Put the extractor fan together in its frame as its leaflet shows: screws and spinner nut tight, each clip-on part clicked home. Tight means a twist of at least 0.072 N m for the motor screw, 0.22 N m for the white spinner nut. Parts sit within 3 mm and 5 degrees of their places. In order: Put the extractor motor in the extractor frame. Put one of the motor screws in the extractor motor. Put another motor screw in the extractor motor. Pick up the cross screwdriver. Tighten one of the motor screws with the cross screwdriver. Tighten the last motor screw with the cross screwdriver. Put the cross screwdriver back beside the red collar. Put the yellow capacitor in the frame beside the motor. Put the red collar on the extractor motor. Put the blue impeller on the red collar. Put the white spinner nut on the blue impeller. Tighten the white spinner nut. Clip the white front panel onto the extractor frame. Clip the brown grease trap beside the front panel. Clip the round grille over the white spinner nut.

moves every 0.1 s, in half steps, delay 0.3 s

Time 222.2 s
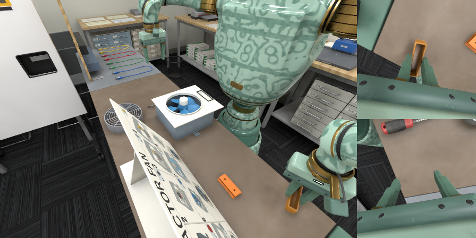C542 R472582445501600499414500449072e482524518 L574609294500600500423500564021e639525298

L455456602501548497500
L446484618502556499500e419476485
L445496626502564499500
L445500626503568501500
L447500627503570501500
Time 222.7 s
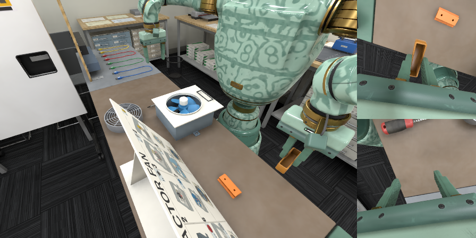C542 R472582445500600499414500449072e482524518 L567589311501600499444501583021e637516298

L445500627503572501500
R500500500 L444500628503574501500
L444500628503574501500e358488539
L445500627503574501500
L445500627503572501500
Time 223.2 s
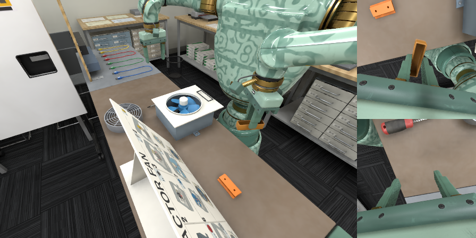C542 R472582445500600499414500449072e482525518 L553589343501600499503501600021e608512297

L445500627503568501500
L448500624503562501500
L449502620503556501500
L454506607501548502500
L462514588501538502500
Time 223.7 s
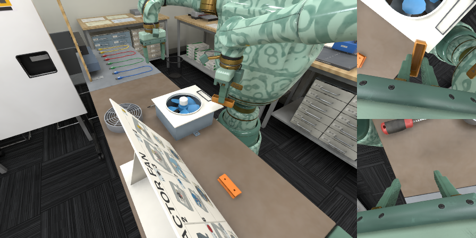C542 R472582445500600499414500449072e481525518 L539589375501600500562500579021e572510312

L474520564503526501500
L485526538503518501500
L492524518501510502500
hold
hold
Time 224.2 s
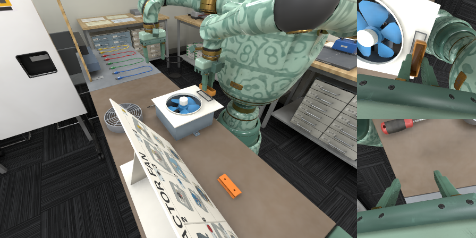C542 R472583445500600499414500449072e481525518 L530592397501600500585499553021e553512333

hold
L500506496500502500500
L499510492502504499500
hold
L499502498
L500500500
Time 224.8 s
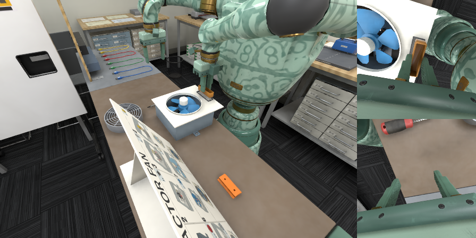C542 R472582445500600499414500449072e482525518 L530595399501600500586500550021e551515335

hold
L500500500
L502510499498502501500
L502518499
L501516497
L501514497
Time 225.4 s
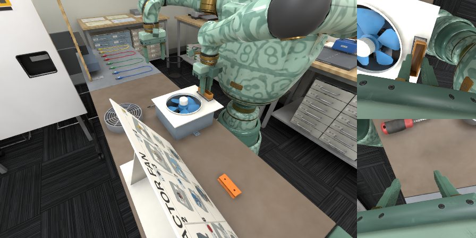C542 R472582445501600499414500449072e482525518 L529597398501600501587499549021e552515334

hold
hold
L500508496
L500504496
L500502496501498502500
L502504495
